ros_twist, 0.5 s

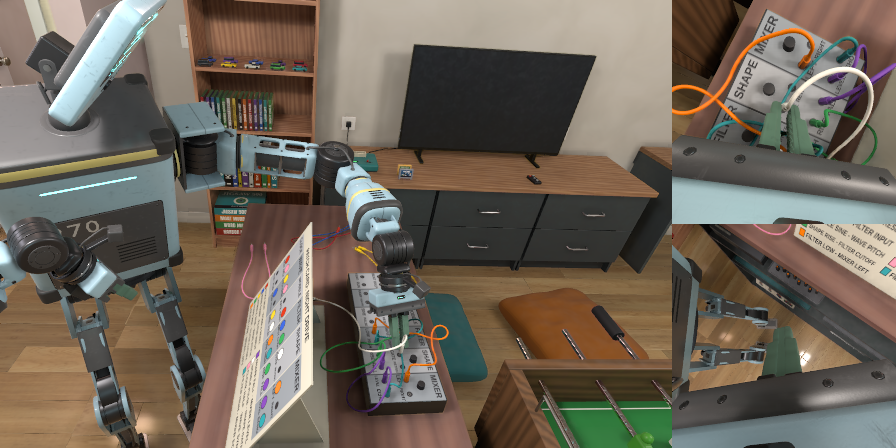R 288 9 185, -16 50 -85, 95 30 0, 0. L 599 478 79, 48 -13 -87, -27 -96 0, 9. Base. Camera 1005 -8 781, -68 48 -55, 54 84 7

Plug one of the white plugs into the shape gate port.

right_twist: {linear: {x: 0.000, y: 0.000, z: 0.000}, angular: {x: 0.00, y: 0.00, z: 0.00}}
right_gripper: {position: 0.000}
left_twist: {linear: {x: 0.000, y: 0.000, z: -0.006}, angular: {x: 0.00, y: 0.00, z: 0.00}}
left_gripper: {position: 0.000}
cmd_vel: {linear: {x: 0.000, y: 0.000}, angular: {z: 0.000}}
